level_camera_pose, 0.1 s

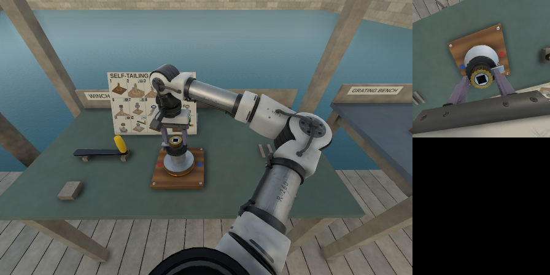R -109 410 430, 0 100 -1, -100 0 8, 56. Base. Camera 569, 0 68 74, 100 0 0
R473602358500600499400500508056 B500500500

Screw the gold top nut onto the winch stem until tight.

R473602357500600500408500461056
